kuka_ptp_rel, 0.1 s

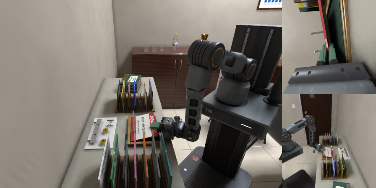R joints 8 63 123 -118 80 88, 417 -213 44, 33 -92 -21, -18 16 -97, 5. Torso joints 546. Base. Camera 908 212 569, -61 -64 -46, -72 70 -1

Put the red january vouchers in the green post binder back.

GRIP(19.8)
